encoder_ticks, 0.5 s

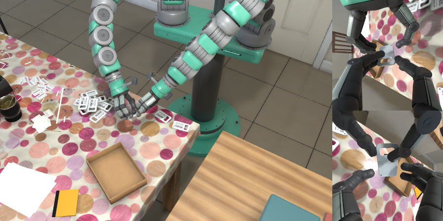R joints -25 13 30 19 6 13 -49, 757 -76 892, 39 63 -68, 81 11 57, 52, tips 0 -36 132, 12 34 133, -12 34 133. L joints -27 11 22 25 0 1 -25, 734 -45 915, 55 -49 -68, -75 7 -66, 27, tips 0 23 145, 12 -14 144, -12 -28 147. Camera 1455 380 1879, -60 -27 -76, -41 91 0
1767,2193,2392,2265,2119,2197,1489,52,0,-36,132,12,34,133,-12,34,133,1740,2168,2294,2338,2047,2064,1759,27,0,23,145,12,-14,144,-12,-28,147

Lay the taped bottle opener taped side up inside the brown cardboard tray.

1815,2189,2390,2258,2106,2219,1477,53,0,-36,132,12,34,133,-12,34,133,1702,2188,2309,2303,2119,2082,1839,12,0,14,142,12,-14,144,-12,-13,143
